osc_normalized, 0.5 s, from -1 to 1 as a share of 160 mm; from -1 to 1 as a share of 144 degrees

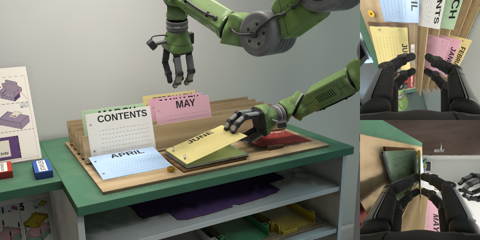R 393 144 893, -1 98 -19, -1 19 98, 0, tips 18 -7 146, 18 8 147, -18 8 146, -18 -7 146. L 474 276 1050, 25 -10 -96, 97 3 24, 18, tips 18 17 147, 18 -17 147, -18 -17 146, -18 17 147. Base. Camera -650 799 1257, 88 -41 -25, -43 -90 -3

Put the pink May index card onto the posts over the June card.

[0.008, -0.008, -0.014, -0.039, -0.001, -0.001, 0.72, 0.000, -0.067, 0.004, 0.000, 0.067, 0.004, 0.000, 0.068, 0.004, 0.000, -0.066, 0.004, 0.604, -0.200, -0.266, 0.033, 0.091, -0.004, 0.71, 0.000, 0.000, 0.000, 0.000, 0.000, 0.000, 0.000, 0.000, 0.000, 0.000, 0.000, 0.000, 0.000, 0.000, 0.000]
